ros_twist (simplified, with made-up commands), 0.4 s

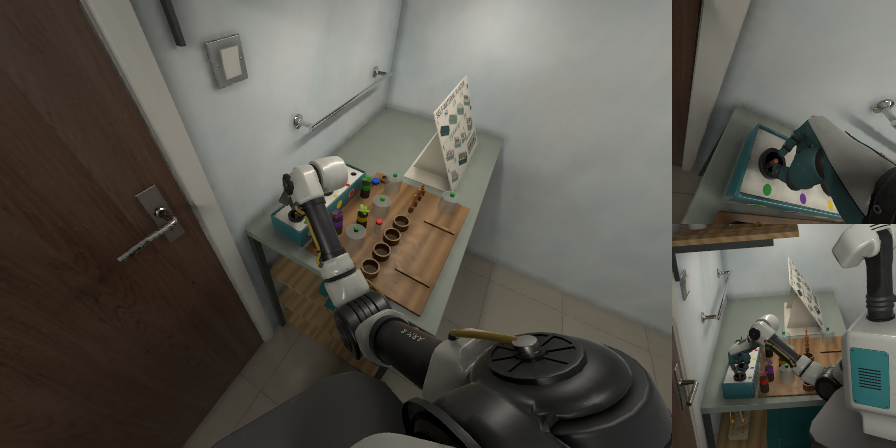R 611 -202 94, 9 3 -100, 96 25 9, 5, tips 15 32 125, 15 60 126, 6 44 66, -10 41 58, -22 41 53. Base. Head -28 45. Camera 89 -41 623, 59 -33 -74, -47 -88 2

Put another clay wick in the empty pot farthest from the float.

twist: {linear: {x: -0.017, y: -0.114, z: 0.071}, angular: {x: 0.00, y: 0.00, z: -0.14}}
gripper: {position: 0.005}
thumb: {thumb_x: 0.000, thumb_y: 0.006, thumb_z: 0.000}
index: {index_x: 0.002, index_y: -0.006, index_z: -0.001}
middle: {middle_x: 0.000, middle_y: 0.003, middle_z: 0.008}
ring: {ring_x: 0.000, ring_y: -0.001, ring_z: 0.012}
little: {little_x: 0.002, little_y: -0.004, little_z: 0.009}
cmd_vel: {linear: {x: 0.000, y: 0.000}, angular: {z: 0.000}}
head: {pan: 0.00, tilt: 0.00}
